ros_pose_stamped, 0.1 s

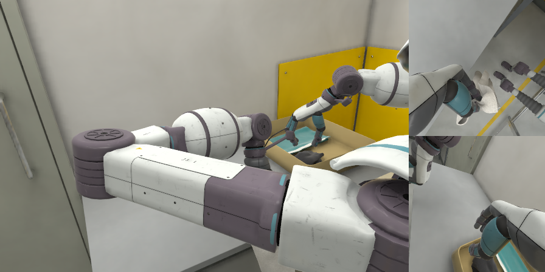R 656 -181 182, -1 1 -100, 71 70 0, 46, tips 21 25 153, 30 91 155, 6 91 154. L 443 125 131, -81 33 -48, -44 17 88, 0, tips 12 -42 153, 29 -59 154, 3 -66 156. Base. Camera -85 524 704, 83 -35 -44, -42 -90 -8
right_pose: {position: {x: 0.6556, y: -0.1806, z: 0.1817}, orientation: {x: -0.385, y: -0.923, z: -0.001, w: 0.004}}
right_gripper: {position: 0.0455}
right_thumb: {thumb_x: 0.0212, thumb_y: 0.0251, thumb_z: 0.1532}
right_index: {index_x: 0.0297, index_y: 0.0912, index_z: 0.1547}
right_middle: {middle_x: 0.0058, middle_y: 0.0909, middle_z: 0.1541}
left_pose: {position: {x: 0.4427, y: 0.1254, z: 0.1307}, orientation: {x: 0.483, y: -0.711, z: -0.425, w: 0.285}}
left_gripper: {position: 0.0000}
left_thumb: {thumb_x: 0.0117, thumb_y: -0.0424, thumb_z: 0.1526}
left_index: {index_x: 0.0295, index_y: -0.0594, index_z: 0.1538}
left_middle: {middle_x: 0.0033, middle_y: -0.0659, middle_z: 0.1560}
base: {forward: 0.0000, left: 0.0000, turn_left: 0.000}

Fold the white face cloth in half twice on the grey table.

right_pose: {position: {x: 0.6556, y: -0.1810, z: 0.1816}, orientation: {x: -0.385, y: -0.923, z: -0.001, w: 0.004}}
right_gripper: {position: 0.0454}
right_thumb: {thumb_x: 0.0214, thumb_y: 0.0246, thumb_z: 0.1532}
right_index: {index_x: 0.0297, index_y: 0.0910, index_z: 0.1547}
right_middle: {middle_x: 0.0058, middle_y: 0.0910, middle_z: 0.1540}
left_pose: {position: {x: 0.4450, y: 0.1253, z: 0.1286}, orientation: {x: 0.531, y: -0.723, z: -0.356, w: 0.260}}
left_thumb: {thumb_x: 0.0253, thumb_y: -0.0789, thumb_z: 0.1385}
left_index: {index_x: 0.0284, index_y: -0.0389, index_z: 0.1437}
left_middle: {middle_x: 0.0068, middle_y: -0.0509, middle_z: 0.1478}
base: {forward: 0.0001, left: -0.0001, turn_left: 0.000}
